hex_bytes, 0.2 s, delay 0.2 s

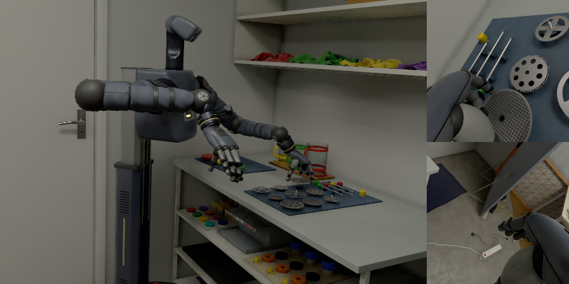R 50 324 1252, 0 100 0, 68 0 -73, 96, tips 15 -12 123, 21 106 124, 4 106 125, -13 107 122, -28 104 102. L 414 510 1915, 0 100 0, -100 0 8, 62, tips 15 8 124, 15 -95 125, 6 -44 71, -10 -41 63, -21 -39 57. Base. Camera 565, 1 19 98, 100 -5 0

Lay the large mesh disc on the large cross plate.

8008008008008008000008008008008008008008008008008008008008008008009BD81973B7F67FD8E964A800800800800800800800800800800800800800800800800800800
